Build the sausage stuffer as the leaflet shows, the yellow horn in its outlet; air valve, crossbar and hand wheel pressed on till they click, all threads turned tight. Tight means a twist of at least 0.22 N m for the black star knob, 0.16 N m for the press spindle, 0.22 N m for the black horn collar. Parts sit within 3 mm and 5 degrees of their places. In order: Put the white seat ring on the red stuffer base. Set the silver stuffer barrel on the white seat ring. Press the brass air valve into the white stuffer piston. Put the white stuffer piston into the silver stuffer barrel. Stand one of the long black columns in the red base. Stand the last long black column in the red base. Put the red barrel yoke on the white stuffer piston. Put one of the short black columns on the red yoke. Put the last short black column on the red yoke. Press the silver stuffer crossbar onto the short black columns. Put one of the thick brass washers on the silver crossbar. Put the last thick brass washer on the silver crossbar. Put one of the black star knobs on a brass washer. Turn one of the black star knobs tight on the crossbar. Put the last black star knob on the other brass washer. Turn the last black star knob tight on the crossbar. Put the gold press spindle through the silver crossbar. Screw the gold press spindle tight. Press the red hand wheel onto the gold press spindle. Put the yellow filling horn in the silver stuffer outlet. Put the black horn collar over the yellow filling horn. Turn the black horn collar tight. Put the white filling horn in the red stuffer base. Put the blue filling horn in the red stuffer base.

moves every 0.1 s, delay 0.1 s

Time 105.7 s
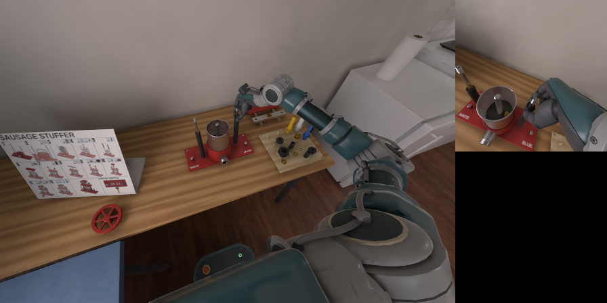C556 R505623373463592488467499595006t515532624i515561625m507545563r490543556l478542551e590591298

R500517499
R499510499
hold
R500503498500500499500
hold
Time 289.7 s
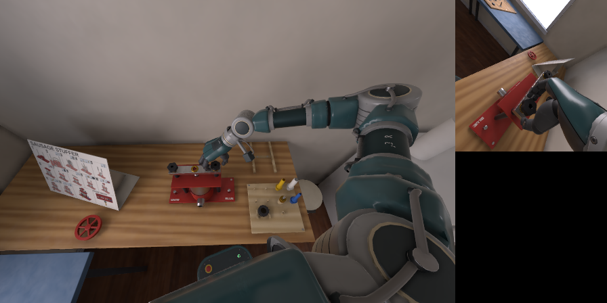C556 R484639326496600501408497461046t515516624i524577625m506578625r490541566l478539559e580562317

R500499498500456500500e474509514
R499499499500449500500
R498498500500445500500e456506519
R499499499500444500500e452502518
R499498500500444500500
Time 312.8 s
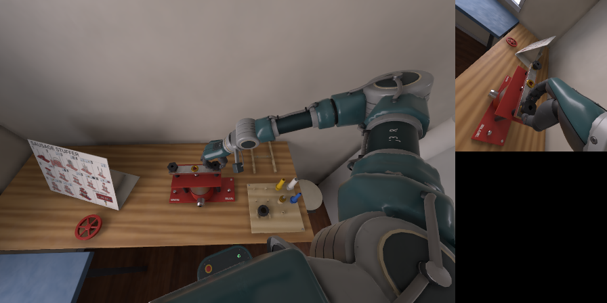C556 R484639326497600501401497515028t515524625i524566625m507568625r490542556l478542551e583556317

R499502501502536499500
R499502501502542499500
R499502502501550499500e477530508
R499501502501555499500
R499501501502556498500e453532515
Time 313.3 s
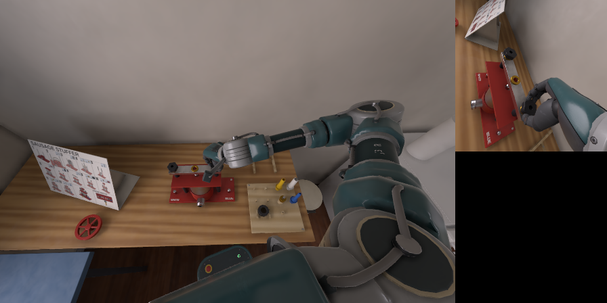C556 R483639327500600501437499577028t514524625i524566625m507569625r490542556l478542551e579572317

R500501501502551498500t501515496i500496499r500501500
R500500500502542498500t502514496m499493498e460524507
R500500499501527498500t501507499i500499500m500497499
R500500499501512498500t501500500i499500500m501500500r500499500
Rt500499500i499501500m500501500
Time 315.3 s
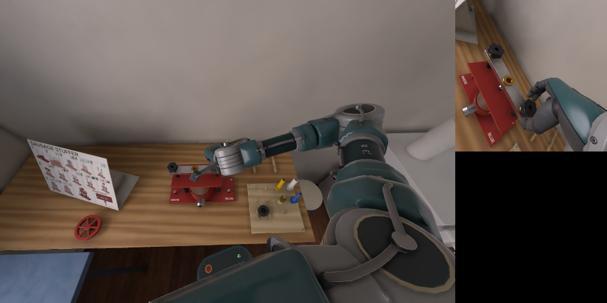C556 R484640327502600503433499574047t515516624i524577625m507578626r490540565l479539560e581569316

R500499499499457501500e512470497
R499499500499464501500
R499498500500472501500
R499499499500477501500
R500499499500479501500
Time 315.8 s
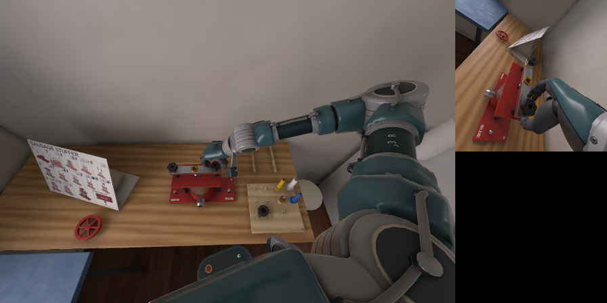C556 R484640326499600503402498520047t515516624i524577625m507578626r490540566l479539560e583558316

R500499499500479500500
R500499499500478500500
R499500498500476500500e498511501
R499500497499474500500e500526499
R500500497499473500500e499528499
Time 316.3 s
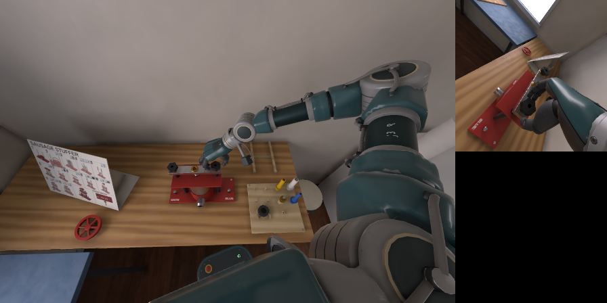C556 R484640327496600503402497479047t515516624i524577625m507578626r490540566l479539560e579552319

R500499498500467500500
R500500498500457500500
R499499499500450500500
R499499499500447500500
R499499500500446500500e454504517
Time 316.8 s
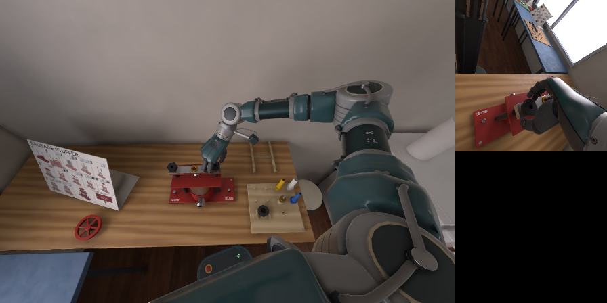C556 R484640326494600500439496421047t515516624i524577625m507578626r490540566l479539560e570564323

R499499500500446499500
R499498500501447499500e453497512
R499499500501447499500e456491509
R500499501501447499500e458488507
R499499501501447499500
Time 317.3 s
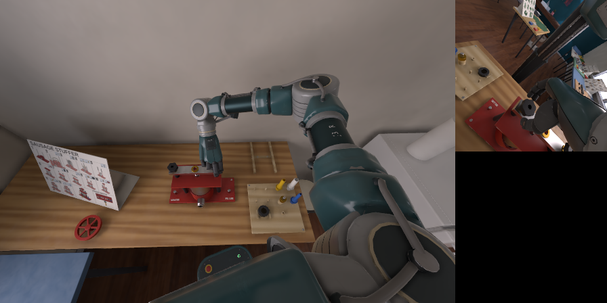C556 R485640326495600494543497410047t515516624i524577625m507578626r490540566l479539560e543562331

R499499501501451499500t500505500i500495500m500494500e471492502
R499499500502460499500
R499499500502473499500t500505500i500495500
R500500500501488499500t500505500i500495500m500494500
Rt500504500i500495500m500499500
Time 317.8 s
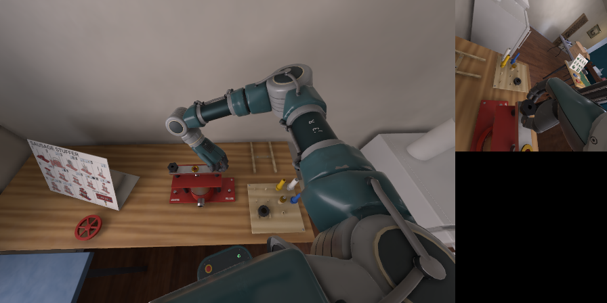C556 R485640327499600493591498458037t515520624i524572625m507573626r490540566l479539560e534560332

R499500500501500500500t500504500i500495500
R499500499501507500500t500501500i500499500m500498499
R500500499500520500500t501506498i499498499m500494498l500500499e507501500
R500500499500533500500t502511498i499495499m499491498r500500497l501500497
R500500498500544500500t503515496i499493498m499491497
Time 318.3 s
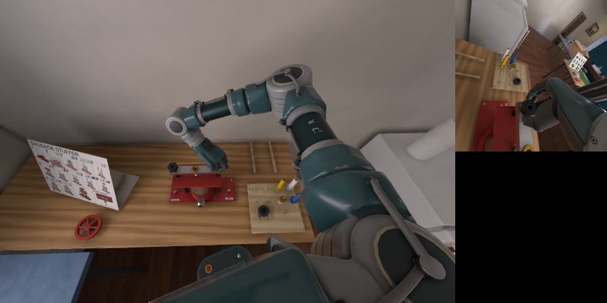C556 R485640327499600494585498448033t514523625i524569625m507571626r490540566l479539560e535560332

R501500497500551500500t503513497r500500497e533507497
R501501497500554500500t502513497i499492498m500491497r500500497l501500497
R500501497500554500500e542504493
R500501497500553501500t502514497i499493499r500500497
R500501497501553500500m500492498r500500497l500500498e547500487
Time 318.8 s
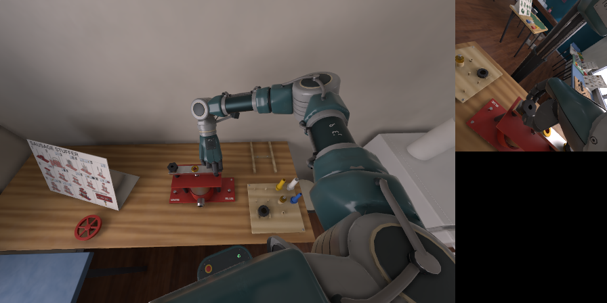C556 R485639327495600496501496400030t515524624i524569625m506570625r490540561l479539555e556563328

R499502497500553500500
R499502498500554500500e545497482
R499502498501554500500r500501498l500501498
R499502498501548501500e533488484
R499502499500537501500
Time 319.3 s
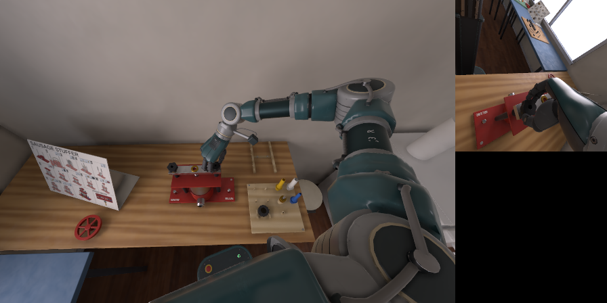C556 R484639327496600501422497437030t515524624i524568625m507570625r491540558l479539553e574561321

R499502500500530500500r499501499l500501499e510485495
R499502500501528500500
R499503499501527500500
R500502499501525500500t500514497r500502499l500501500
R499502499501525500500
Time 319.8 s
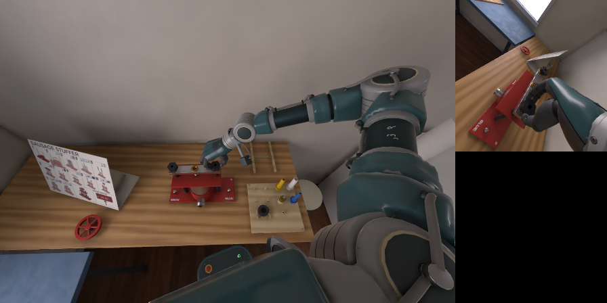C556 R484639327497600502400497492030t516524624i524568625m507569625r490542556l478541551e580553319

R499503499500525500500e513528489
R499503499500527500500
R499503499501534499500
R499503499501540499500
R498502500501545500500e486528503
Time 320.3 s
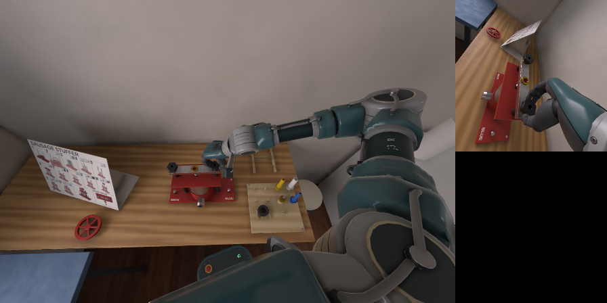C556 R483639327499600502413498549030t515524624i524568625m507569625r490543556l478542551e584567315

R498502500501550500500
R498502500502553499500
R498501500501553499500e454531513
R498501500501547499500
R499501499501538499500t502514497i499495499m500495499
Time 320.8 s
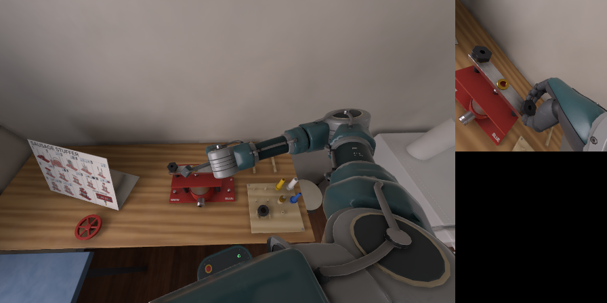C556 R483640327502600500486500599030t514523624i524567625m506569625r490543556l478542551e565583320

R499501499501524499500t502507499i500498500m500498500
R499501498501510499500t501500500i500501500m500501500
Rt501499500i500502500
Rt501498500i500502500m500502500
Rt501498500i500503500m500502500
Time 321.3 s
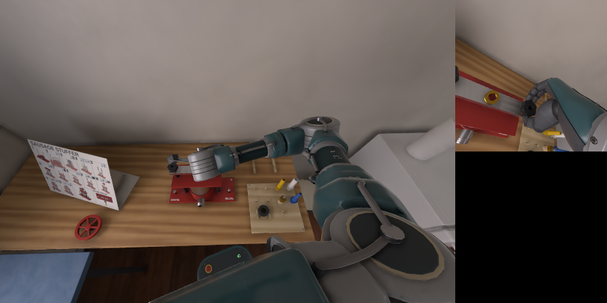C556 R484640327503600500516499599033t513521624i524569625m506570625r490543556l478542551e559587320

Rt501496500i500504500m500504500
Rt501494500i500508500m500506500r500498504l501498502
Rt501496500l500499503
Rr500498507l501498506
R500499499500495500500t501500500r500500504l500499504
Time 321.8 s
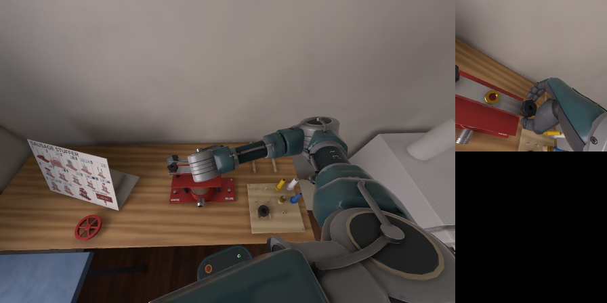C556 R484640327503600500516499599046t514516624i524577625m506577625r490541559l478540553e559587320

R500500499500482500500r500500504e517486500
R500500499500467500500r500500502l500500502
R500500499500454500500r500500502
R501500498499447500500r500500502e548468487
R501500497499444500500l500500501
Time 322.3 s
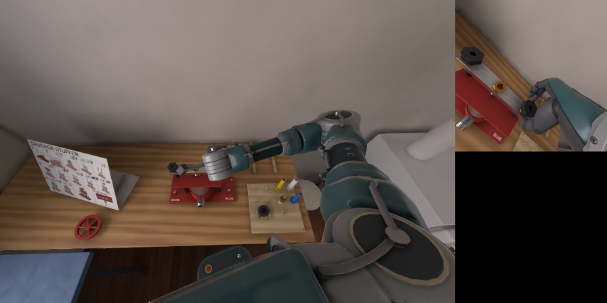C556 R484640327503600502461499592047t515516624i524577625m506577625r490541564l478539558e576576317

R500499498500446501500r500499501
R500499499500454501500r500499501l500500501e521470493
R500499499499460501500
R499499499499465501500
R499498499500471502500e491468509
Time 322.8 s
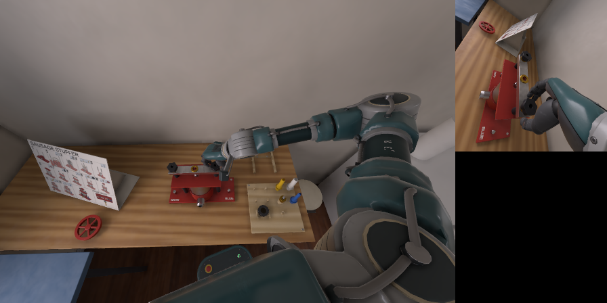C556 R484641326500600503406499535047t515516624i524577625m506577625r490540566l478539559e584563315

R499498499500475501500
R500499500500477500500e488479509
R500500500500478500500e495500503
R500500498499476500500e500519499
R500500497499469500500e502533497
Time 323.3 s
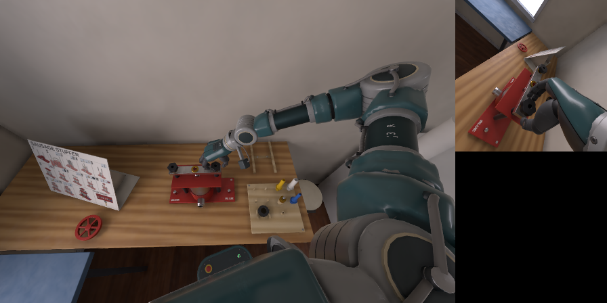C556 R484641327497600503401497484047t515516624i524577625m506577625r490540566l478540559e580555319

R500499497499463501500e493533501
R500499498500458501500
R499499499500451500500
R498499499500446500500e458507519
R498499499500444500500
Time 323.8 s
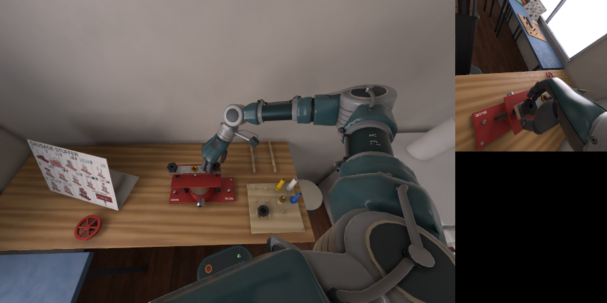C556 R484640327494600500433496426047t515516624i524577625m506577625r490540566l478540559e572565322

R499499500501443500500e450500517
R500499500501443499500
R500498500501444499500e452492511
R499499500501444499500e455488508
R499499501501447499500t500505500i500495500m500495500
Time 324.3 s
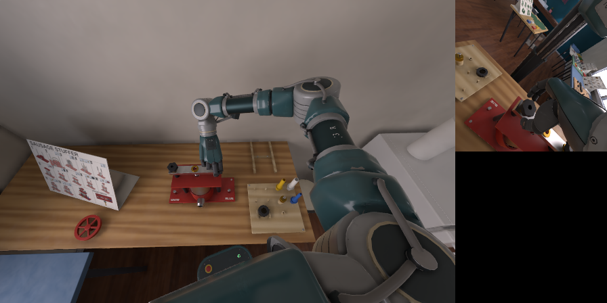C556 R485640326495600495531497405047t515516624i524577625m506577625r490540566l478540559e548564330

R499499501502455499500e470491503
R500499501502468499500t500505500i500495500m500495500
R500499500501484499500t500504500i500495500m500495500
R500500499501495499500t500504500i500495500m500495500
Rt500504500i500495500m500494500
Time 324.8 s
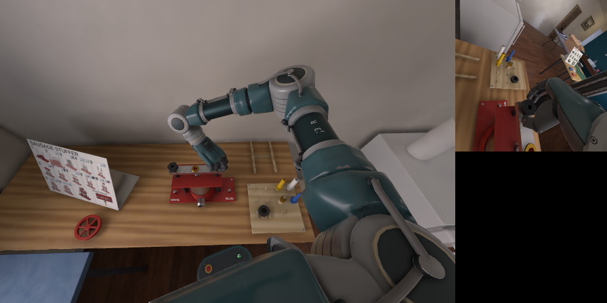C556 R485639327498600493585498447036t515521624i524572625m506571626r490540566l478540559e536560332

R499500500501506500500t500504500i500495500m500500499
R499500499500519500500t500503500i500498500m500497499
R500501499500534500500t501513497i499493498m500491497r500501498l501500499
R500501498500547500500t503523493i498488496m499485495r500500497l501500497e528508497
R500501497500555500500t504527491i498486496m499484494e535504496
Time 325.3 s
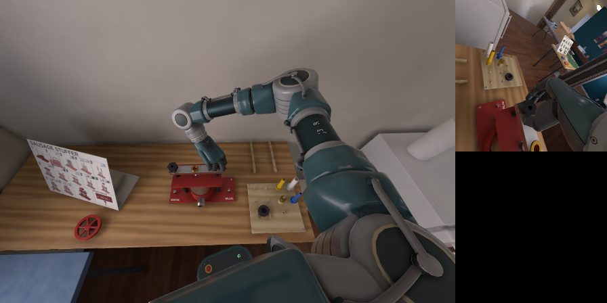C556 R485640327497600494561497421029t514524624i524568625m507570626r490540565l479540559e543563331

R500501497500558500500t504528491i498486496m499484494r500500497
R500501497501558500500r500500497l501500498
R499502497501558500500l501501498e550501486
R499502498500555501500t502527490r500500497l500501498
R499502498500546501500l500500498
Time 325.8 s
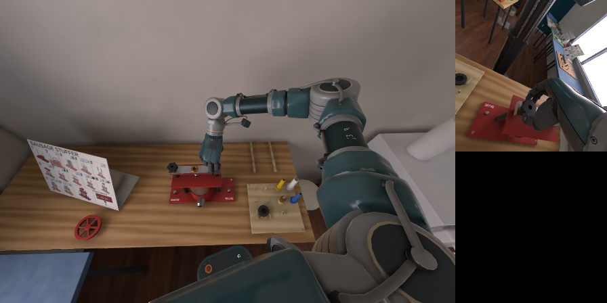C556 R484640326495600499460497409028t516525624i524567625m506569625r490540561l479540555e567564325

R499502498500533501500e527497488
R499502499500516500500r500501497l500500498
hold
hold
R499502499501514500500r499501499l500501499
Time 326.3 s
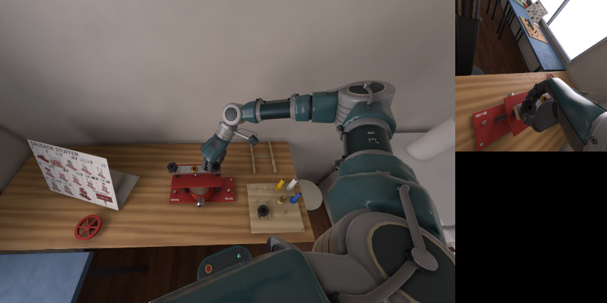C556 R484640327495600499427496431028t515525624i524567625m506569625r491541557l479540552e573563322

R499502499501528500500
R499502499501531500500e516489492
R499502500501529500500r500501499l500501499
R499502500501528499500e509484496
R499503500501527499500
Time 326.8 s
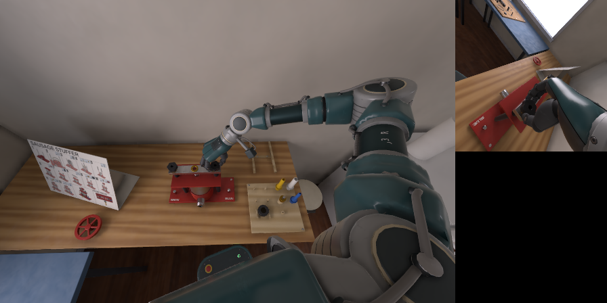C556 R484640327496600501406496467028t515525624i525567625m506569625r490542557l478541551e579559319

R499503500501526500500e507499495
R500503500501526500500
R500503501501527500500
R499503501501527499500
R499503501501532499500t508528491r500501500
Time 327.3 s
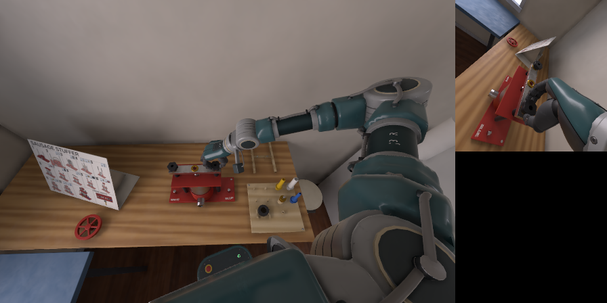C556 R484639326497600502401497515028t512525624i525565625m507569625r490542556l478542551e584559316

R500503502501539499500
R500502503501540499500t512529491i497490497
R500502504501530499500t514529491m498483494
R500502502501519500500
R500502500501513500500t505530490i498488496m499487495
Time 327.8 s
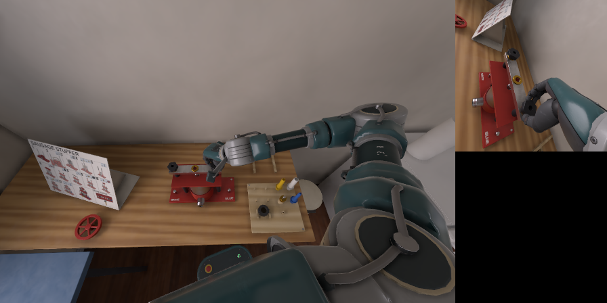C556 R483640327500600502429498570028t518524624i524566625m506566625r490543556l478542551e582573315

R500502499501511499500t501530490m500489496
R499502499501511499500
R499502499501513499500t499529490e490506504
R499502499501519499500
R499502499500524499500
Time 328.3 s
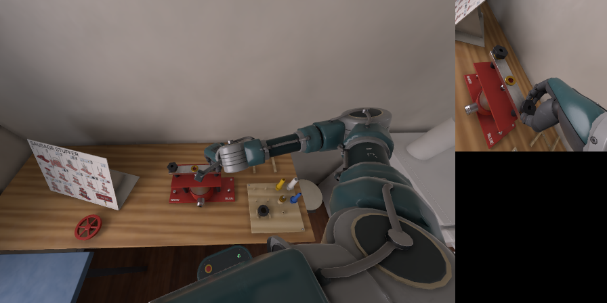C556 R483640327501600502448498585027t518524624i524566625m506567625r490543556l478542551e576577317

R499501499500526499500
R499501499501527499500e476515507
R499501499501527499500
R500501499501524499500
R500501499501515499500
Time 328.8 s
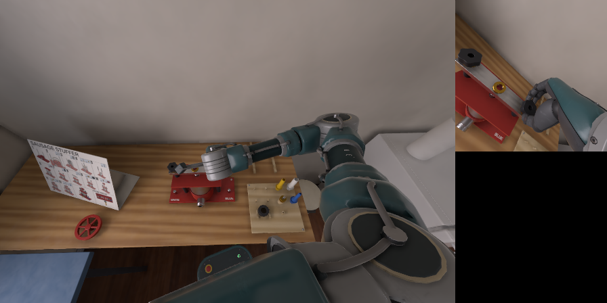C556 R484640327502600500493500600028t515524624i524566625m506568625r490543556l478542551e564585320

hold
hold
R500500499500500500500
hold
hold
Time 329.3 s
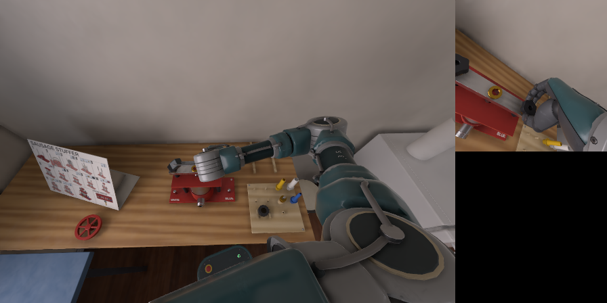C556 R484640327503600500502500600028t515525624i524566625m506568625r490543556l478542551e563586320

hold
Rt502523493i498490497m500489496
R500501499t501509498i499496499m500496499
Rt500499500i500501500m500501500
R500501499500498500500t500499500i500501500
R500501498500487500500t500499500i500502500m500502500
R500501498500473500500t500499500i500502500m500503500
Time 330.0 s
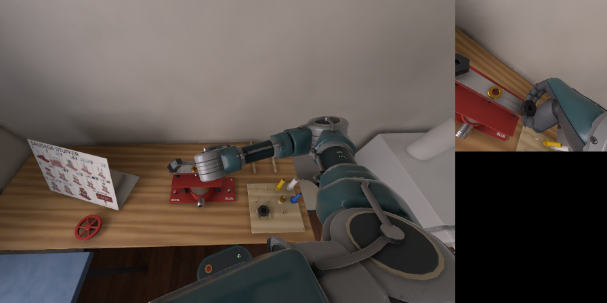C556 R484640327503600501494500600032t515522624i524568625m506570625r490543556l478542551e566585319

R500501498500459500500t500496500i500506500m500505500r500500501l500500501e538475492
R500500498500450500500t499493500i500508500m500507500r500497503l500498504
R501499499500447500500t499493500i500507500r500498506l500499503
R501499498500448501500t499497500r500499504l500499504e530465490
R500499498499453501500i500502500r500500503
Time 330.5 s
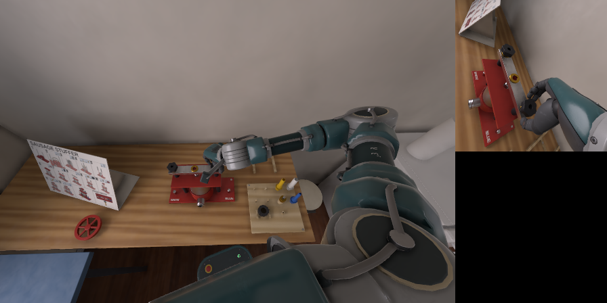C556 R484641327501600503425499567047t515515624i524576625m506577625r490541560l478541554e580574315

R499498499499459501500t500502500r500500502l501498504
R499498499500463501500e497468507
R499498499500468502500r500500502l501499503
R499498500500473501500r500500502
R500499500500476500500r500500502
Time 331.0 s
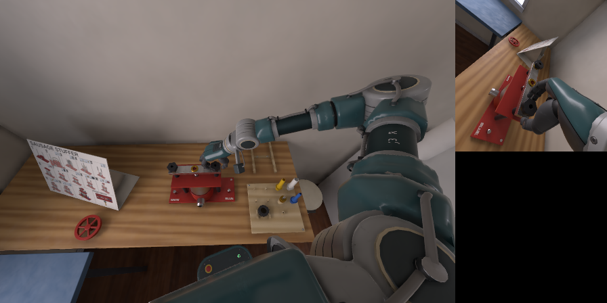C556 R484640326497600503400497503046t515516624i524577625m506577625r490541563l479539558e583557317

R499499499500476500500r500500502l500500501e498509501
R499499497499474501500t500505500i500496500m500495500r500499502
R501500497499471501500
R499499498500474501500i500496500m500495500
R498499498500486500500t500504500i500496500m500495500
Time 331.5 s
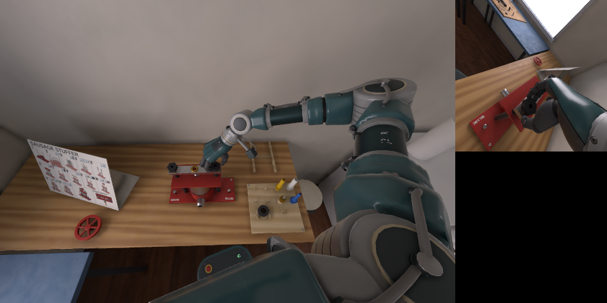C556 R484640326495600501412496453038t515521624i524573625m506573625r490540566l479539560e578560319

Rt500504500i500496500m500495500
Ri500496500m500495500
R500500498t500499500i500496500m500500499
Ri500499500m500500499
Rt501510498i499496499m500494498r500500499l500500499
Rt502521495i499491498m500488497r500500497l501500497
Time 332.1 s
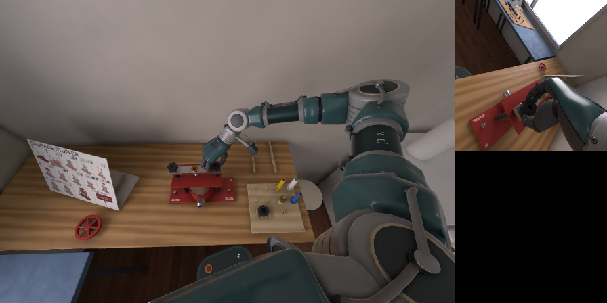C556 R484640326495600501413496450032t515522624i524569625m506570625r490540566l478539559e578561319

Rt502522494
R500499498500501500500i499490497m500489496r500500497
R500500498500511500500m500489496r500500497l501500497
R499500498500522499500t502521494i498489497m500488495r500500497
R500500499501528499500i498490498m499488496r500500497
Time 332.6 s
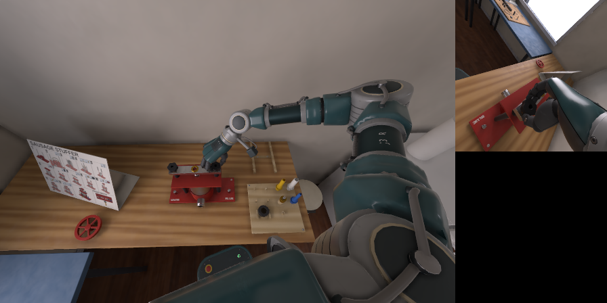C556 R484640326495600501408496460029t514525624i524568625m506569625r490540562l479539556e579560319

R499500500501528500500t505525492i498488497m499486495r500500497l500500498
R499500499501527500500t506528491i498487496m499484494l500500498
R499500499500527500500r500501497l500501498e511512491
R499500499500528500500t508528491e514526487
R499500500501530500500t512529490i498489497l500501499
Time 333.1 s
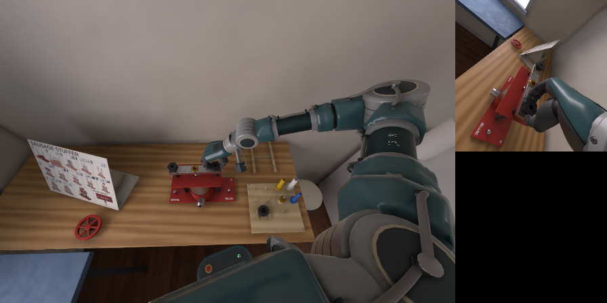C556 R484640326497600502400497509028t508525623i524566624m506569625r491540558l479540552e583559316

R499500502501527500500
R499499499500490500500t519529491m499483494r499501499l500501499
Rt522529491
hold
Rt518530490i497489497r500502499l500501500
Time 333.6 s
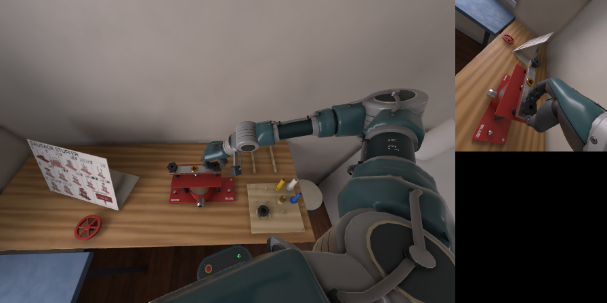C556 R484640326497600502401497515027t508525624i525566624m507568625r490541557l479541551e585562314

R499500497
R499500497500504500500t519530489
R499500497500509500500
R499500497500510500500
R499500498500507500500t521531489
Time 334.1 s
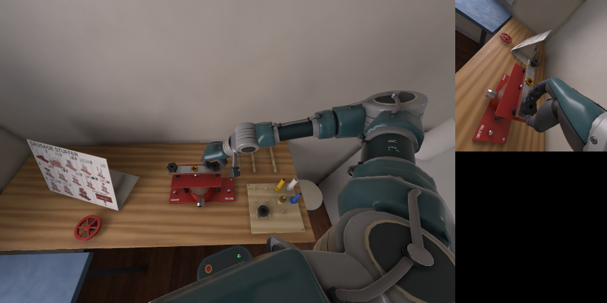C556 R484640325498600503402497521028t508525624i525566625m507569625r490543556l478542551e585563314

hold
R499500498
hold
Rt513529489m499483493
hold
Rt506516495i498494498m499490496
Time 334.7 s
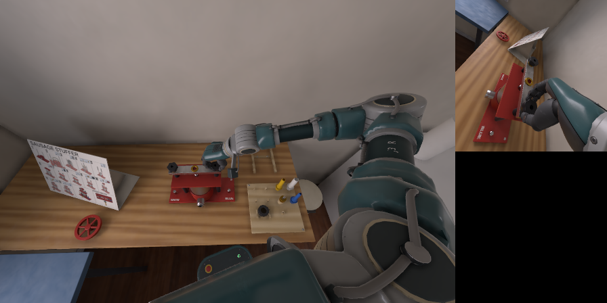C556 R484640326498600503403497524026t519526624i524565624m506569626r490543556l478542551e585564314

Rt500501500i500499500m500499500
Rt499499500i500501500m500501500
Rt499498500i500502500m500501500
Rt500499500i500503500m500502500
R499500499500500500500t500498500i500503500m500502500
Rt499492500i500509501m500508500r500498502l500499501
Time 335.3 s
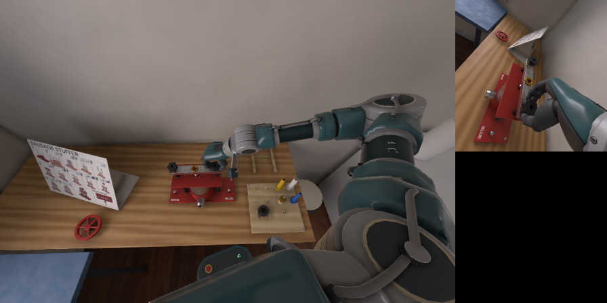C556 R484640326498600502403497525032t518523624i525568625m506571626r490543556l478542551e586565314

Rt498492500i499510501r500498506l501498505
Rt498495500i499506501m500504500r500500505l500499504
Rr500499503l501498504
Rt499500500r500500502l501498503
R500494498r500500502
